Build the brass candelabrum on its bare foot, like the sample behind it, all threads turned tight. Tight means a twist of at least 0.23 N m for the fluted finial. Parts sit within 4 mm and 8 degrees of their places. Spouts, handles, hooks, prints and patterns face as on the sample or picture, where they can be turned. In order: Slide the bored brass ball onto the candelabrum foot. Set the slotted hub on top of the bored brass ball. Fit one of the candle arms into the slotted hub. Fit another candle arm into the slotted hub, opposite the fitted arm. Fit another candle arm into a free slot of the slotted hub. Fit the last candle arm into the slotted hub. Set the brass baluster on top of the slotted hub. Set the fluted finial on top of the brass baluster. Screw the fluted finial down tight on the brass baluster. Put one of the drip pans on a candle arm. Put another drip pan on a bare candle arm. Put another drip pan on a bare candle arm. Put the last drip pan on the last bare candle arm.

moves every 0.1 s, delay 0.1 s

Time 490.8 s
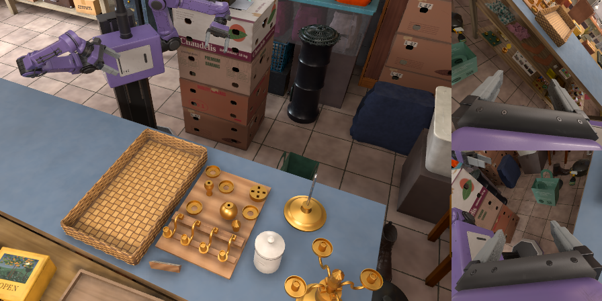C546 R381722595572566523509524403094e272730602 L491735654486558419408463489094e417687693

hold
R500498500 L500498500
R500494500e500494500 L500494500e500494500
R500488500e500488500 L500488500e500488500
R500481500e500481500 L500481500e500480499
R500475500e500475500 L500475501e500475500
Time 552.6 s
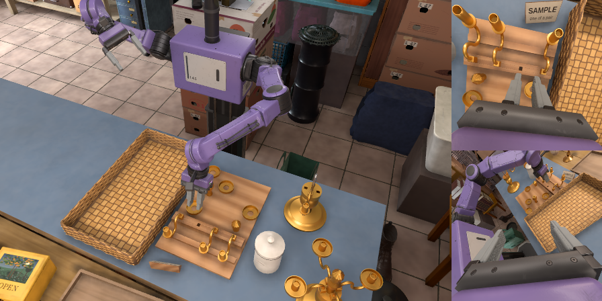C546 R423672521561566456428524435094e364679612 L478749419489596474408500540025e550688488

L463510497
L478506498500500501500
hold
hold
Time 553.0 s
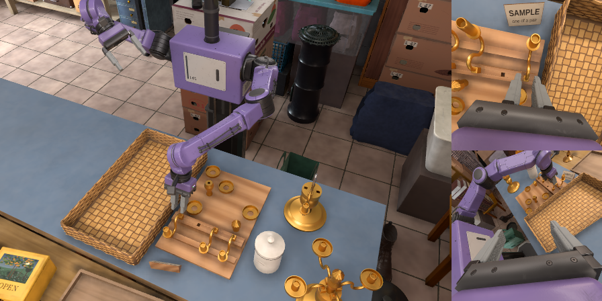C546 R423672521561566456428524435094e364679612 L466752418489596474408500540025e536691488

hold
hold
hold
L499507497
L498514495501500499500
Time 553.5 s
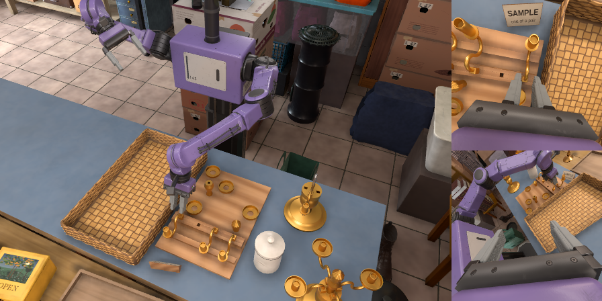C546 R423672521561566456428524435094e364679612 L466752418489596474408500540025e535692488

L498523493
L497526492
L498525493
L498520495
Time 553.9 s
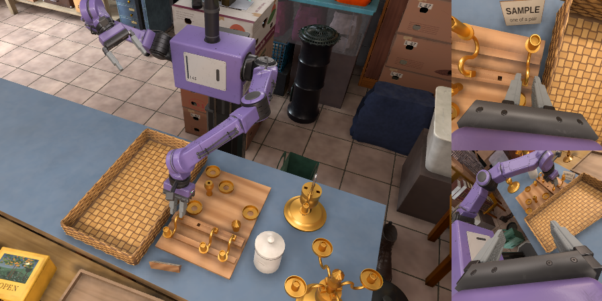C546 R423672521561566456428524435094e364679612 L465758416489596475408500540025e532695488

L499512497
hold
hold
hold
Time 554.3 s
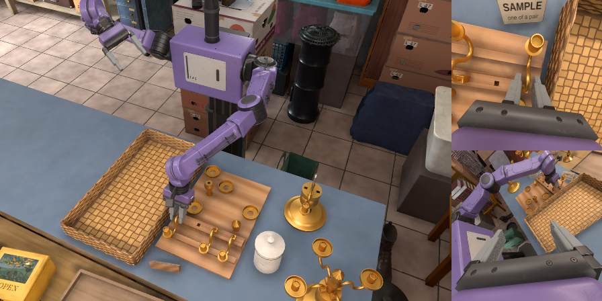C546 R423672521561566456428524435094e364679612 L465763415489596475408500540025e529699488

L500500500500500500475
hold
hold
hold
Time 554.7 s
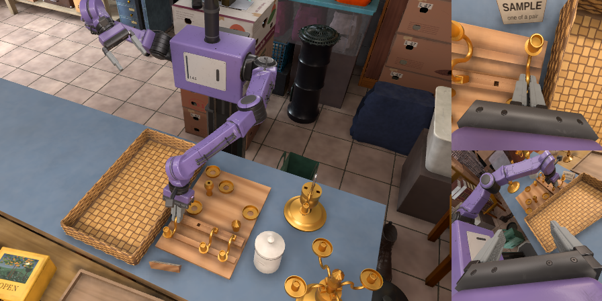C546 R423672521561566456428524435094e364679612 L465763415489596475408500540009e529699488

L500499500
L500492500
L499482499
L499468499
L501459499499499500500
L507452501499494500500
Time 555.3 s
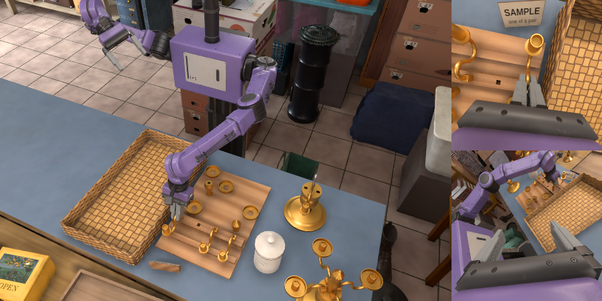C546 R423672520561566456428524435094e364679612 L465757415490596475408500540009e529697488

L515451502499488500500
L524459504500481500500
L529470505500477500500
L533481505500475500500
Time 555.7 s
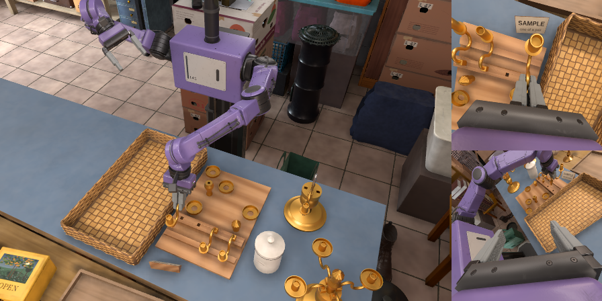C546 R423672521561566456428524435094e364679612 L469743415493596473404501528009e532689489

L533487506499474500500
L533491506499474500500
L533492507499474500500
L534492506500474499500
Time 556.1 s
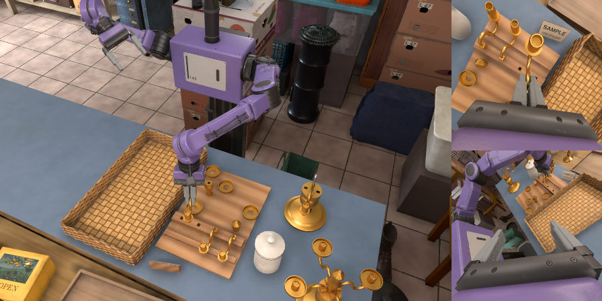C546 R423672521561566456428524435094e364679612 L479739417500596472400500500009e540684489

L534492506500474499500
L534492507500473499500
L533493507499473500500
L533493507499473500500
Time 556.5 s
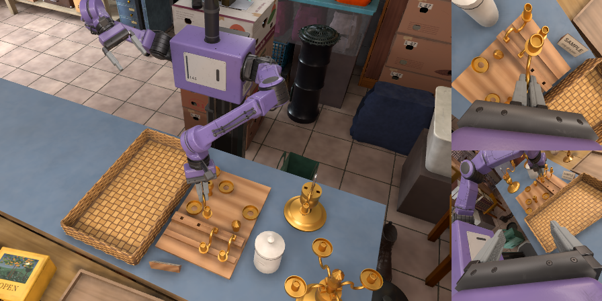C546 R423672521561566456428524435094e364679612 L490737419509596473404501472009e547681490

L533492507499474500500
L534492507500474499500
L534492507500474499500
L533493508500474499500
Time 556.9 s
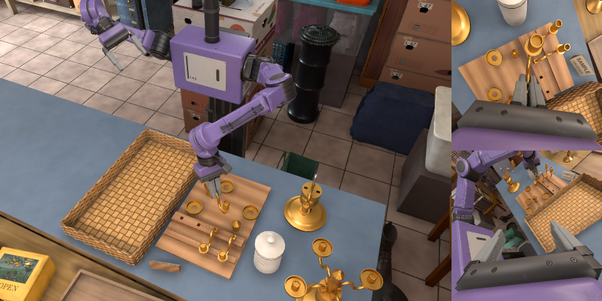C546 R423672521561566456428524435094e364679612 L500735421516596475416500446009e553678491

L533492508499474500500
L533492508499474500500
L533492508499474499500
L533492508500473499500
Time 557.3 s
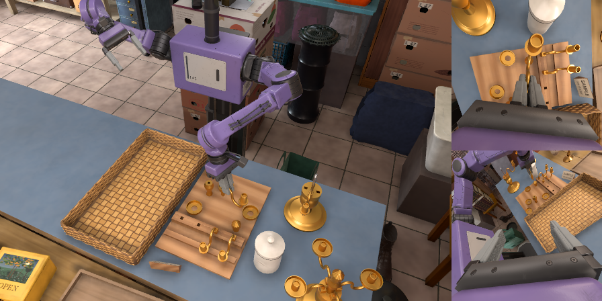C546 R423672521561566456428524435094e364679612 L512732424523595481437500422009e559676493

L532493508500474499500
L532492508500474499500
L532492508500474499500
L533492508500473499500
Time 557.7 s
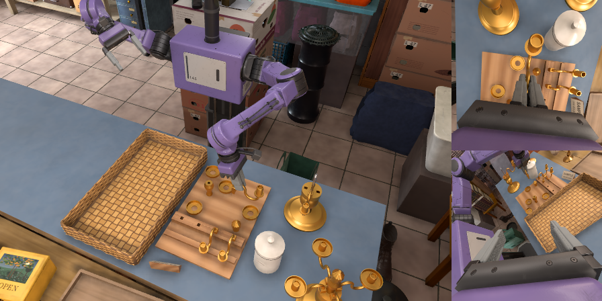C546 R423672521561566456428524435094e364679612 L521730426528595487458500409009e562675494

L532492508500473499500
L532492509500473499500
L532492509500474499500
L532492509500474499500
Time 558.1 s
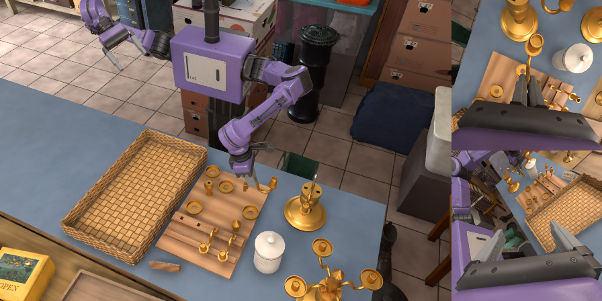C546 R423672521561566456428524435094e364679612 L531728429531595496486500401009e566674496

L532492509500474499500
L531492508500474499500
L531493508501474499500
L531492508501474499500
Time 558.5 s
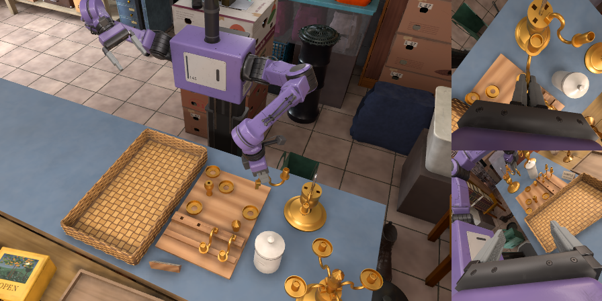C546 R423672521561566456428524435094e364679612 L541726431531595505514500401009e570673498

L531493508501474499500
L531492509500474499500
L531492509500473499500
L530492509500473499500
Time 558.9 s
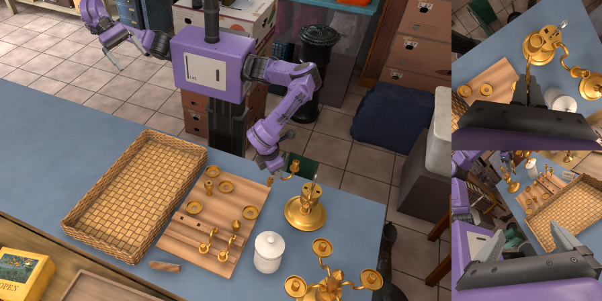C546 R423672521561566456428524435094e364679612 L550723434529595514542501409009e574673500

L530492508501473499500
L530493508501474499500
L530492508501474499500
L530492508500474499500
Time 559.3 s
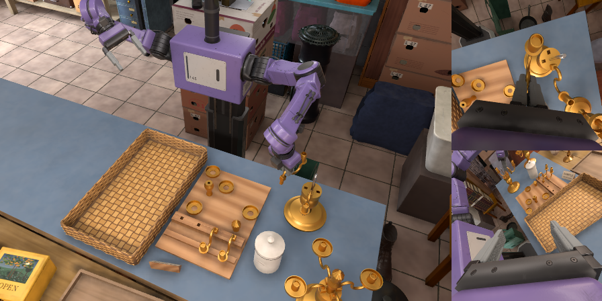C546 R423672521561566456428524435094e364679612 L560721436524594522566501425009e578673502

L529492508500474499500
L528493508500475499500
L526493507501477499500
L521494505501481499500
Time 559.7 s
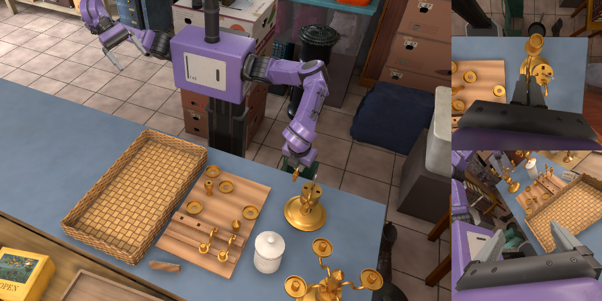C546 R423672521561566456428524435094e364679612 L569719439518594528584500446009e581673504

L516496504501486500500
L509498503500492500500
hold
L501499501500499499500
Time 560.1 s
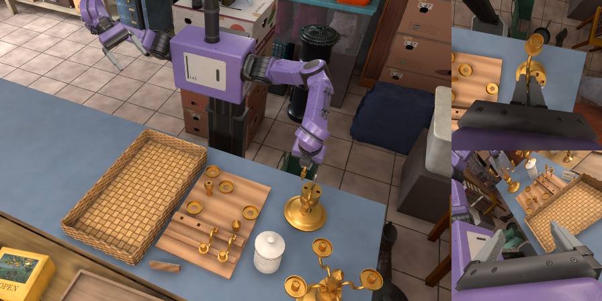C546 R423672521561566456428524435094e364679612 L574718440513594531591500459009e583674505

hold
L500499500
hold
L501500500
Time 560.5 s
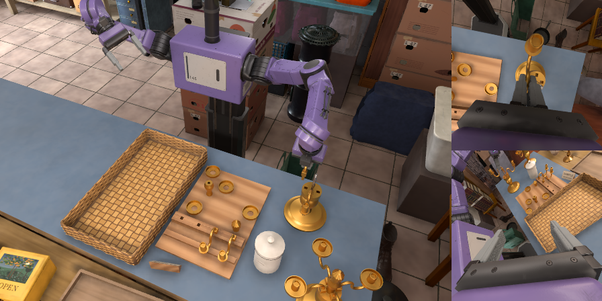C546 R423672521561566456428524435094e364679612 L574718440514594531591500460009e583674505

L507502502
L515506505
L527513508500499501500
L535521510501499501500
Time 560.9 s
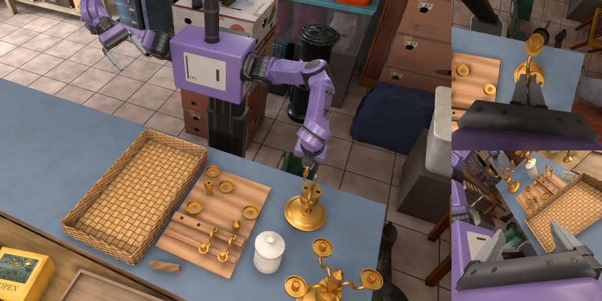C546 R423672521561566456428524435094e364679612 L576719441514594531591500460009e584674505

L532527509
L522530506
L510527503
L503521501
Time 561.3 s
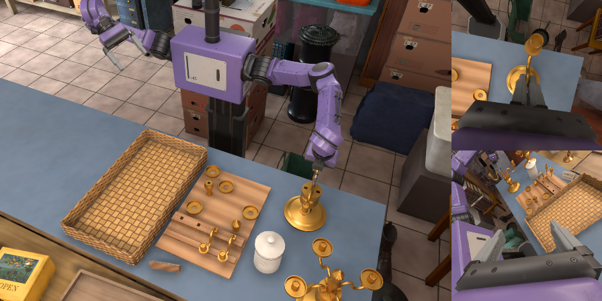C546 R423672521561566456428524435094e364679612 L586727443513594532592501460009e591679509

L500512501
hold
L500502501
hold
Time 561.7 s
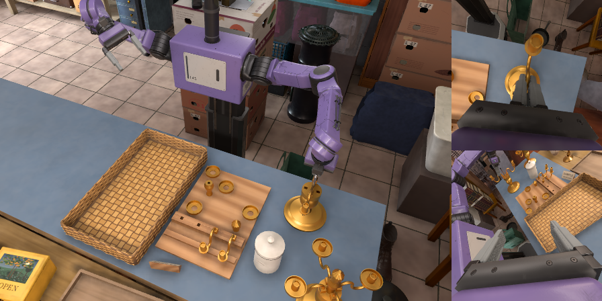C546 R423672521561566456428524435094e364679612 L586731444513594532592501460009e593681509

hold
hold
L500503500
L500507500
L500511500
